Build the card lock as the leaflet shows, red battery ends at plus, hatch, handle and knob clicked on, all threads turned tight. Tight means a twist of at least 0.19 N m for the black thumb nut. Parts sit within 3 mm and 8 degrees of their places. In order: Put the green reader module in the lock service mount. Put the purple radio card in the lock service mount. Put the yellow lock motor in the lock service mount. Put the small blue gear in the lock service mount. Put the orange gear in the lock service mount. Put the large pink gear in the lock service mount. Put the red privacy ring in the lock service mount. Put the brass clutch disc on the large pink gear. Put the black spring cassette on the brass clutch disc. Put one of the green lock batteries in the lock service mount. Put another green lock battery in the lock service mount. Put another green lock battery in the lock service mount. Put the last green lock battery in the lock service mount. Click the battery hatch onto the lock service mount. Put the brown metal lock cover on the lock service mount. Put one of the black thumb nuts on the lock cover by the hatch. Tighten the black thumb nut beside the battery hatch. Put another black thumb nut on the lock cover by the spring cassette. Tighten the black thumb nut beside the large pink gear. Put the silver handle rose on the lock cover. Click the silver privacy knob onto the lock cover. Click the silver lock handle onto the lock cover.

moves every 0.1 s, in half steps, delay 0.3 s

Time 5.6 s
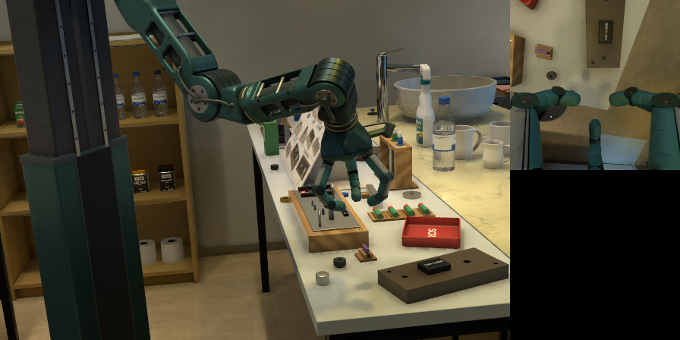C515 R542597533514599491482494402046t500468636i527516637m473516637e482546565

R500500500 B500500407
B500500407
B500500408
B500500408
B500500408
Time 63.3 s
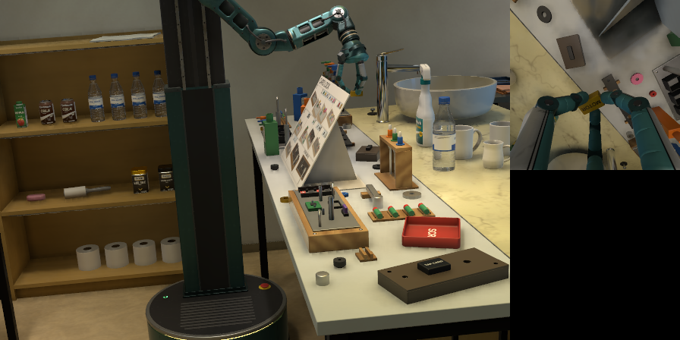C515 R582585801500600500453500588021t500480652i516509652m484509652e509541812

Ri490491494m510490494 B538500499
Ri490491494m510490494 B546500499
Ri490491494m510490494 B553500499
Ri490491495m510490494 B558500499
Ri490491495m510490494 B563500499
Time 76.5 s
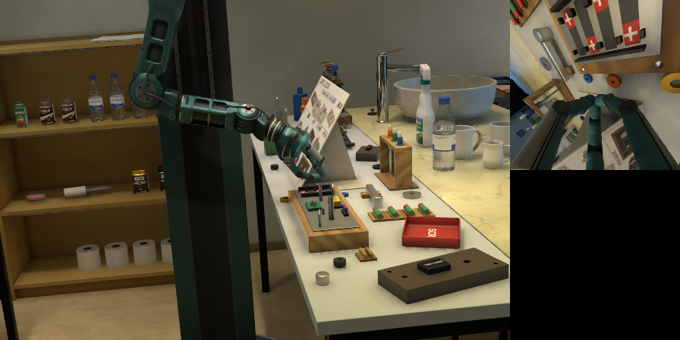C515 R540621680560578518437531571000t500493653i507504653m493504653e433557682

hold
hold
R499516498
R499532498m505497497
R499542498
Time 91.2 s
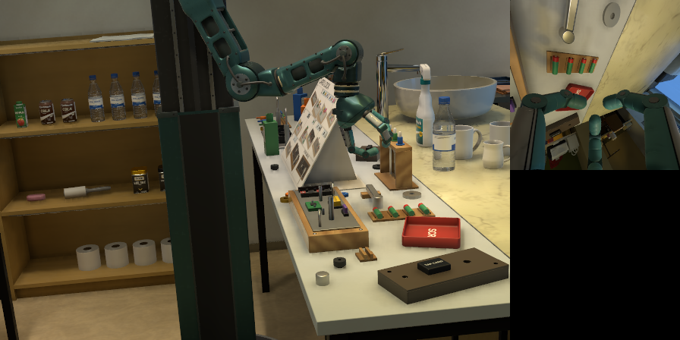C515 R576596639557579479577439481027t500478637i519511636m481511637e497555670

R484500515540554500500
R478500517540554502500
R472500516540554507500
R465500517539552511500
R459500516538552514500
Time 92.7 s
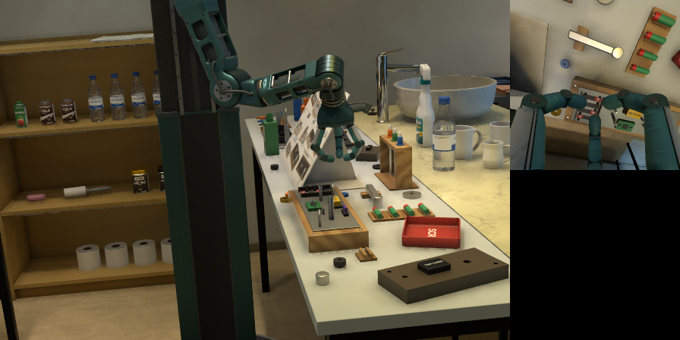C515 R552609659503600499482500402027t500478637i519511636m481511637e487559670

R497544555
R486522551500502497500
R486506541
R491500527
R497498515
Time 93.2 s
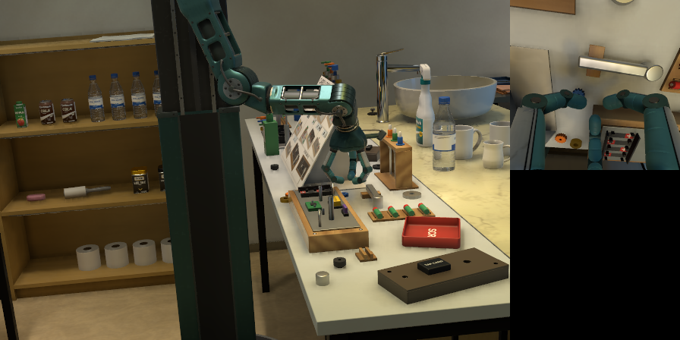C515 R558627673499600500466500406027t500478637i519511636m481511637e490558674

hold
hold
hold
hold
hold
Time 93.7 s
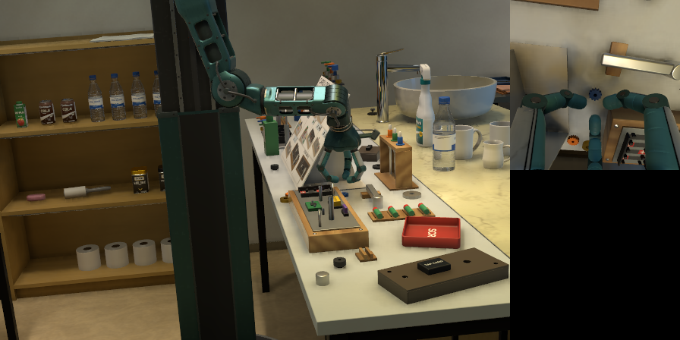C515 R556628680500600500466500406027t500478637i519511636m481511637e487559677

R498520501
R498540501
R497546500
R499538498499500498500
R500526500
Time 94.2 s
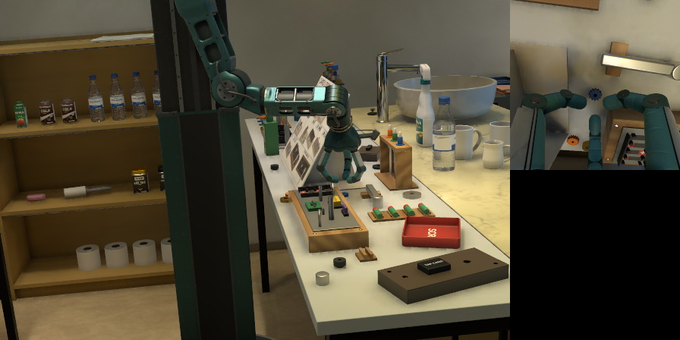C515 R556629680500600500466500406027t500478637i519511636m481511637e487559677

R498518501
hold
hold
hold
Rt500505500i496498500m505497500
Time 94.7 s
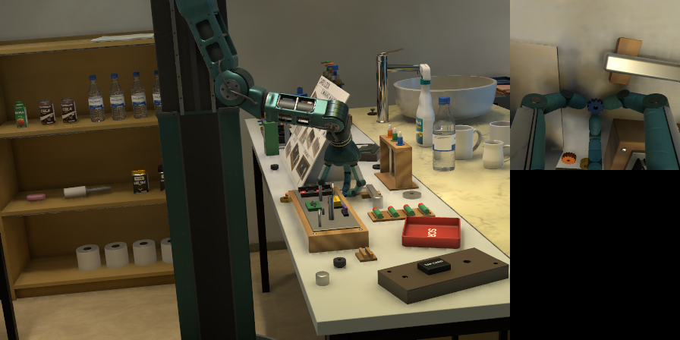C515 R556638680500600500466500406027t500478637i519511636m481511637e488559676

hold
Rt500504500i496498500m505497500
Rt500500499i499499499m502499499
Rt500502497i496497496m505497496
Rt500505496i492496495m508496494
Ri492495495m508495494
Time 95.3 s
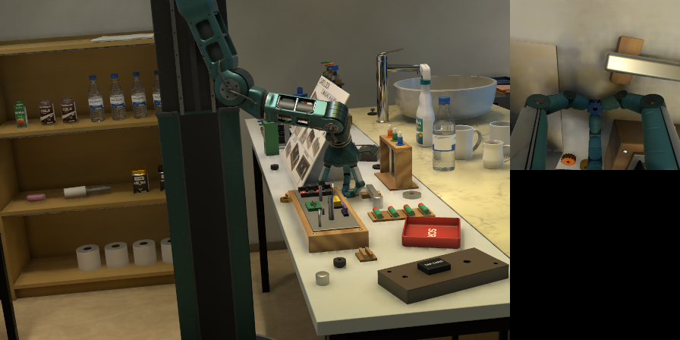C515 R556638680501600500466500406020t500481637i516510637m484509637e488559676

Rt500505497
hold
hold
R502476499
R502450496
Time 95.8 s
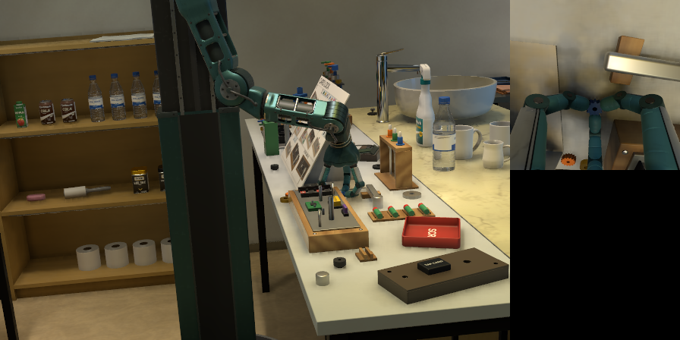C515 R556638680500600500466500406018t500482635i515509635m485508636e488559676

R507434477
R510434454500504503500
R501440426500524503500
R485448408501546502500
R472456398500560500500
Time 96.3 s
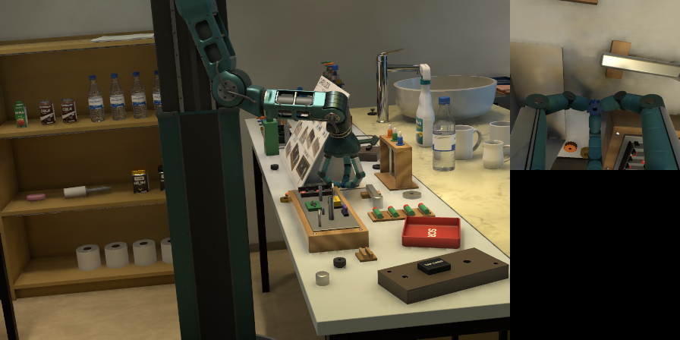C515 R556630678501600500466500406018t500482635i515509635m485508636e487559676

R468462396500564500500
R469472393498564501500
R469482390498566501500
R469496387498566501500
R471508389498564501500
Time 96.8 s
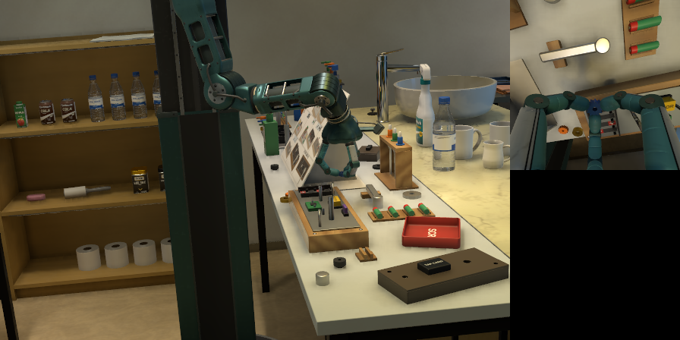C515 R553617656500600501433501426018t500482635i515509635m485508636e482560672

R472516398497560500500
R475518411497552500500
R481524439498536501500
R490530464498520501500
R497528487497508500500
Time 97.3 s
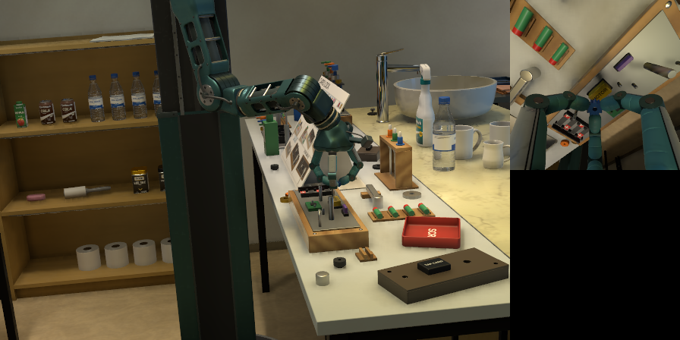C515 R544616628500600501403500474018t500482635i515509635m485508636e479560667

R502520496
hold
R500502500500500500500
hold
hold
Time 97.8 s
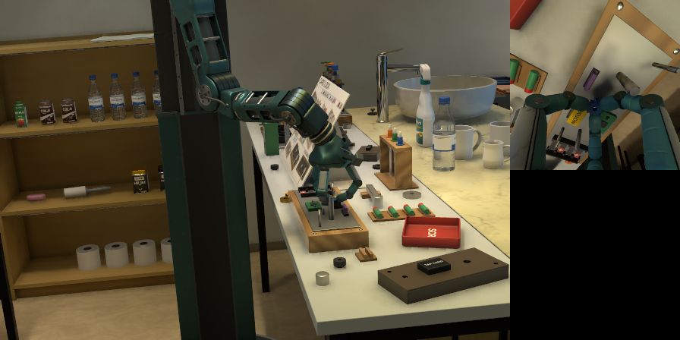C515 R542622619500600500400500492018t500482635i515509635m485508636e479560665

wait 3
R498502501
R497506500
R496508501
R497506500
R497508500
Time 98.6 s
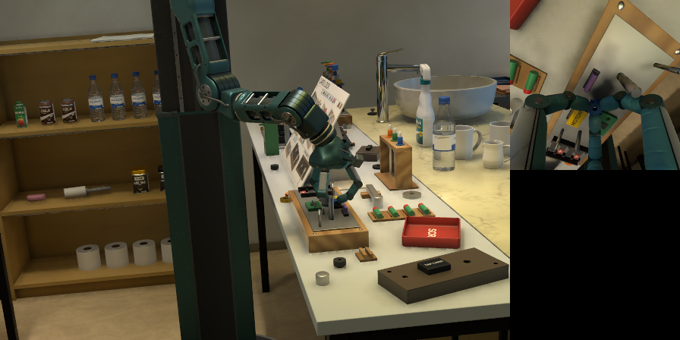C515 R542622619500600500400500492018t500482635i515509635m485508636e479560665

R497512500t500504498i493495495m507494494
R497514500i493495495m507494495
R500514500i493495495m507495495
R502508499i493495496m507494495
Ri494495496m507494495
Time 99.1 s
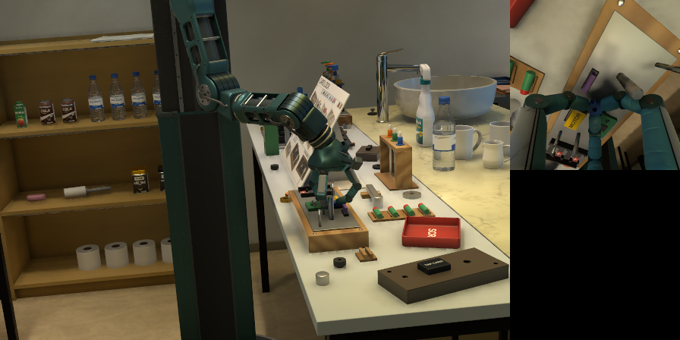C515 R541624619500600500400500492018t500482635i515509635m486508636e478560665

Ri494495496m507494495
R499502498i494495496m507494495
Ri494495496m507494495
Rt500502499i497497498m504497498
Rt500501500i499500500m501500500
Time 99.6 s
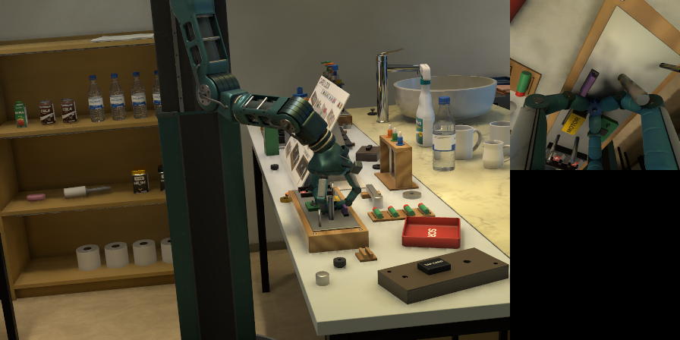C515 R541626619500600500400500492018t500482636i515509635m485508636e479560665

Rt500499500i501500500m499500500
Rt500498500i501501500m499501500
Rt500497500i502501500m498501500
Rt500497500i503502500m498501500
Rm497502500
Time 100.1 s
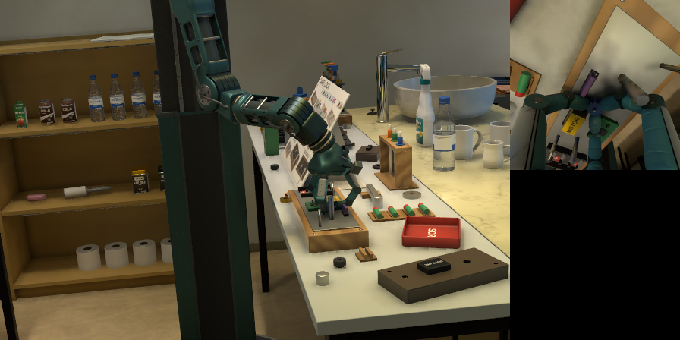C515 R541626619500600500400500492020t500480636i516509635m484509636e479560665

Ri503502500
hold
Rm498501501
Rm498501501
hold
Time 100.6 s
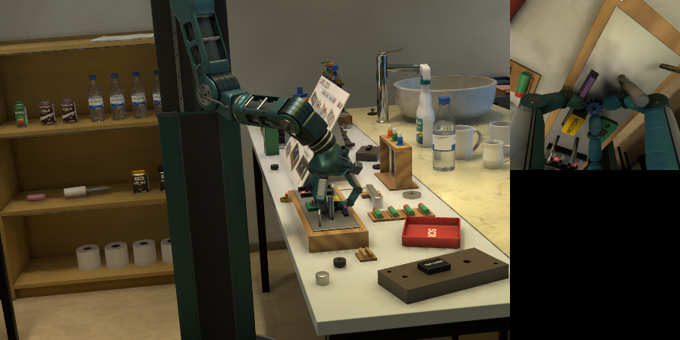C515 R541626619500600500400500492026t500477636i519511635m482510635e479560665

Rm498501501
Rm498501501
Ri499500500
Rt500498500i503502501m494504502
Rt500497500m493504502
Ri504502501m492504502
Ri503502501m493504502
R498502501i501501501m494503503
hold
Ri499499500
hold
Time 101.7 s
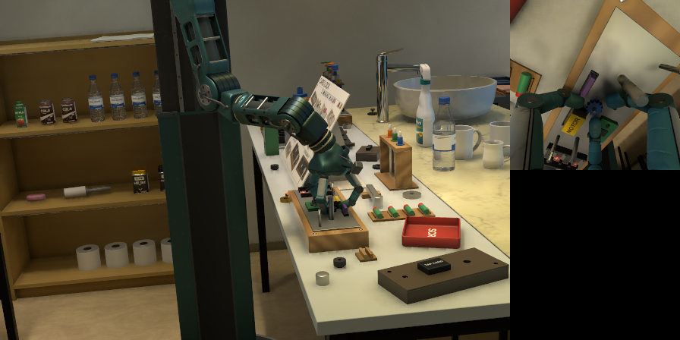C515 R541626619500600500400500492036t500474636i524514636m477513635e479560665

Rm496502503
R498490501m499501501
R498468501t500502499i496498498m502499499
R492452493499512498500t500505498i493496496m506496496
R478450481499532498500t500507497i491495495m509495495
R463458475500548500500
R458462472500556500500t500497502i504503503m497502503
R460464470500558500500
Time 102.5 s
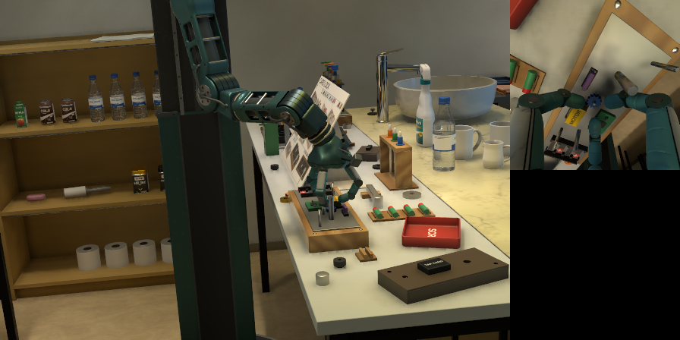C515 R540621618500600500400500495031t500476635i520511635m479512635e478560666

R464466472500556500500
R469472479500546500500
R475480484500534500500
R484488489500522500500
R491492492500514503500
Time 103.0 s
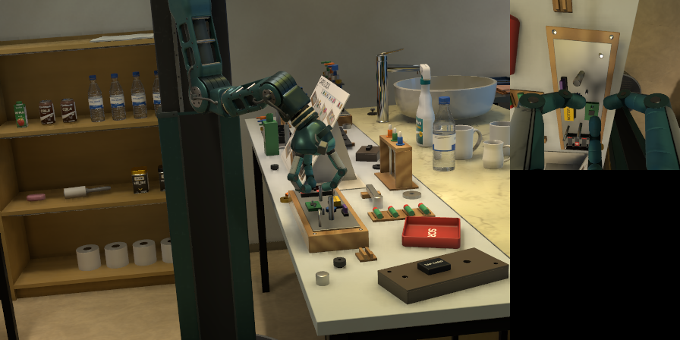C515 R531611611501600500409501541030t500476636i520512636m479512636e473561670

R495496496500508503500
R499498498
hold
hold
B497500500
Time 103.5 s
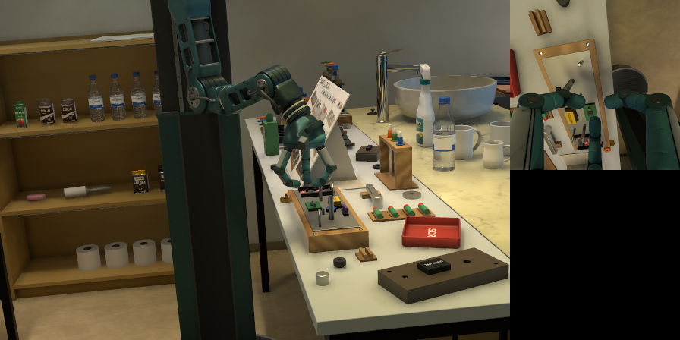C515 R527607609500600500419500558032t500475636i521512636m479512636e472562670

B489500500
B477500500
B465500501
B454500501
B445500501
B438500501
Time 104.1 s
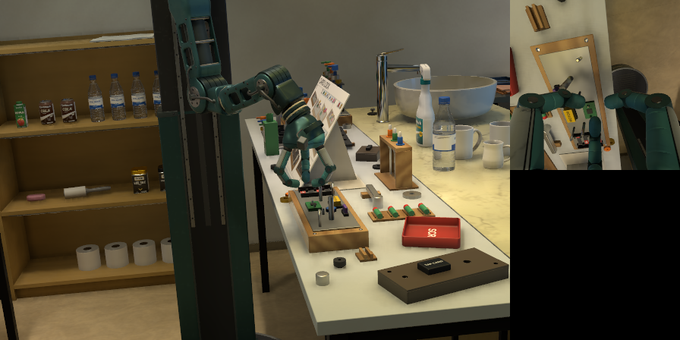C515 R526608612500600500419500558032t500475636i521512636m479512636e472562674

B433500501
B430500501
B430500501
B433500501
B438500501
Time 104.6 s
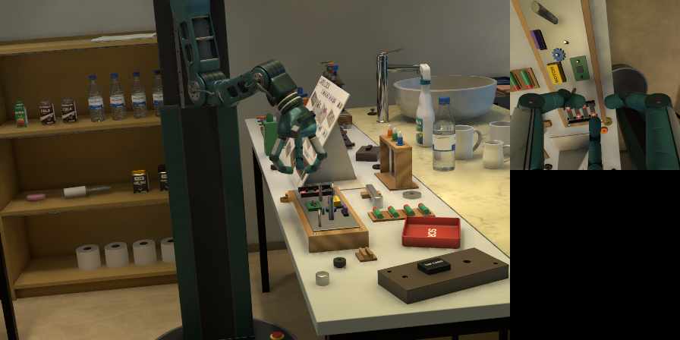C515 R524607641500600500418500558032t500475636i521512636m479512636e470562703

B444500501
B453500501
B463500501
B475500501
B487500500
